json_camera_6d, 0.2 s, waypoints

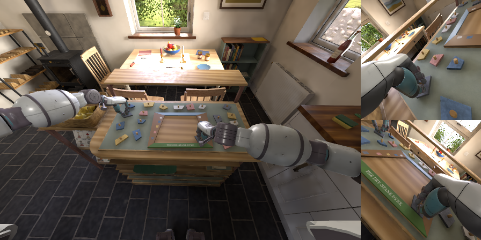R 127 107 723, -1 61 79, -27 -77 58, 0, tips 22 45 153, 34 64 155, 9 67 154. L -401 -55 875, 4 62 78, -57 66 -49, 1, tips 22 -46 153, 34 -66 155, 9 -68 154. Base. Head 0 49. Camera 663, 0 -66 -75
{"right": {"position": [0.127, 0.107, 0.723], "rotation": [-0.964, 0.202, -0.172, -0.265, -0.767, 0.584], "gripper": 0.000, "thumb": [0.022, 0.045, 0.153], "index": [0.034, 0.064, 0.155], "middle": [0.009, 0.067, 0.154]}, "left": {"position": [-0.401, -0.055, 0.875], "rotation": [0.822, 0.426, -0.378, -0.568, 0.660, -0.491], "gripper": 0.001, "thumb": [0.022, -0.046, 0.153], "index": [0.034, -0.066, 0.155], "middle": [0.009, -0.068, 0.154]}, "base": [0.000, 0.000, 0.000], "head": [0.002, 0.850]}

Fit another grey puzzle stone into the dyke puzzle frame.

{"right": {"position": [0.127, 0.109, 0.725], "rotation": [-0.964, 0.203, -0.171, -0.265, -0.768, 0.583], "gripper": 0.000, "thumb": [0.022, 0.046, 0.152], "index": [0.034, 0.067, 0.155], "middle": [0.009, 0.068, 0.154]}, "left": {"position": [-0.401, -0.059, 0.870], "rotation": [0.822, 0.426, -0.378, -0.568, 0.660, -0.491], "gripper": 0.000, "thumb": [0.023, -0.053, 0.151], "index": [0.033, -0.063, 0.154], "middle": [0.009, -0.066, 0.153]}, "base": [0.000, 0.000, 0.000], "head": [0.001, 0.848]}
